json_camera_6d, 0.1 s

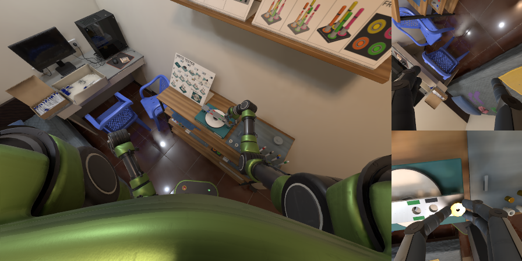R 262 -64 986, 3 48 88, 76 55 -33, 17, tips 0 -17 144, 12 18 146, -12 17 146. L -435 97 805, -35 -4 94, -12 99 0, 126, tips 0 75 145, 12 -74 147, -12 -74 147. Base. Camera 981, 0 -44 -90
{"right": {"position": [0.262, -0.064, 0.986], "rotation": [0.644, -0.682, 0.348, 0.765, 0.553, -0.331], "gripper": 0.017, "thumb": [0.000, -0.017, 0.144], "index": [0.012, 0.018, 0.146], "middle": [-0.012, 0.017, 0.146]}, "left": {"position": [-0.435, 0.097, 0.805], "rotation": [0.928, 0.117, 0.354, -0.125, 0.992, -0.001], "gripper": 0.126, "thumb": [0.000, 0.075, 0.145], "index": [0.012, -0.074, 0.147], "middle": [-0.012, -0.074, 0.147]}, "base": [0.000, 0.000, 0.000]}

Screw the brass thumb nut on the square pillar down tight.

{"right": {"position": [0.263, -0.065, 0.986], "rotation": [0.957, -0.261, 0.131, 0.291, 0.840, -0.458], "gripper": 0.003, "thumb": [0.000, -0.008, 0.141], "index": [0.012, 0.010, 0.143], "middle": [-0.012, 0.007, 0.143]}, "left": {"position": [-0.435, 0.097, 0.805], "rotation": [0.928, 0.118, 0.353, -0.125, 0.992, -0.002], "gripper": 0.126, "thumb": [0.000, 0.075, 0.145], "index": [0.012, -0.074, 0.147], "middle": [-0.012, -0.074, 0.147]}, "base": [0.000, 0.000, 0.000]}
